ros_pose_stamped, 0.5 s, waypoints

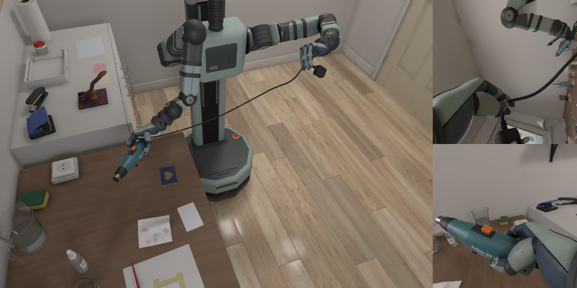R 480 -442 183, 72 -42 -56, -50 -86 1, 38, tips 12 12 104, 19 65 105, 5 61 106, -10 61 102. L 503 173 424, 77 -52 -36, 16 71 -68, 0, tips 12 -46 100, 18 -38 103, 4 -31 99, -10 -38 103. Camera 1254 -400 1025, -64 21 -74, 32 95 0
right_pose: {position: {x: 0.4799, y: -0.4423, z: 0.1829}, orientation: {x: 0.853, y: -0.228, z: 0.453, w: 0.125}}
right_gripper: {position: 0.0381}
right_thumb: {thumb_x: 0.0120, thumb_y: 0.0123, thumb_z: 0.1043}
right_index: {index_x: 0.0186, index_y: 0.0647, index_z: 0.1052}
right_middle: {middle_x: 0.0046, middle_y: 0.0613, middle_z: 0.1055}
right_ring: {ring_x: -0.0101, ring_y: 0.0615, ring_z: 0.1019}
left_pose: {position: {x: 0.5027, y: 0.1727, z: 0.4237}, orientation: {x: -0.093, y: 0.820, z: -0.368, w: 0.429}}
left_gripper: {position: 0.0000}
left_thumb: {thumb_x: 0.0116, thumb_y: -0.0458, thumb_z: 0.0996}
left_index: {index_x: 0.0178, index_y: -0.0375, index_z: 0.1034}
left_middle: {middle_x: 0.0044, middle_y: -0.0313, middle_z: 0.0991}
left_ring: {ring_x: -0.0105, ring_y: -0.0382, ring_z: 0.1026}

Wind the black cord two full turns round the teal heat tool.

right_pose: {position: {x: 0.4993, y: -0.4202, z: 0.2308}, orientation: {x: 0.797, y: -0.200, z: 0.550, w: 0.147}}
right_gripper: {position: 0.0231}
right_thumb: {thumb_x: 0.0224, thumb_y: 0.0703, thumb_z: 0.0672}
right_index: {index_x: 0.0166, index_y: 0.0289, index_z: 0.0902}
right_middle: {middle_x: 0.0046, middle_y: 0.0414, middle_z: 0.0975}
right_ring: {ring_x: -0.0101, ring_y: 0.0517, ring_z: 0.0990}
left_pose: {position: {x: 0.5085, y: 0.2684, z: 0.3985}, orientation: {x: -0.221, y: 0.803, z: -0.371, w: 0.411}}
left_thumb: {thumb_x: 0.0236, thumb_y: -0.0830, thumb_z: 0.0600}
left_index: {index_x: 0.0130, index_y: -0.0075, index_z: 0.0801}
left_middle: {middle_x: 0.0051, middle_y: -0.0251, middle_z: 0.0949}
left_ring: {ring_x: -0.0105, ring_y: -0.0380, ring_z: 0.1025}
